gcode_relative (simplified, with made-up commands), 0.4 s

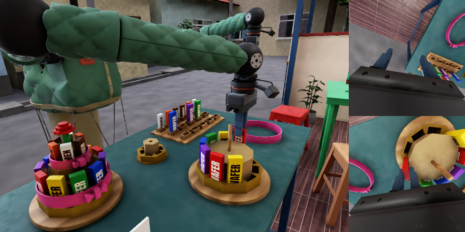R 868 -28 123, 0 -1 -100, -5 -100 1, 15. L 716 540 267, 0 0 -100, 12 -99 0, 74. Base. Camera 1057 -616 391, -56 76 -34, 81 58 -4

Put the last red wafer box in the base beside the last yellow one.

T1 G91 G1 X-0.3 Y-0.3 Z-10.1 A0.0 B0.0 C0.0 S10.4
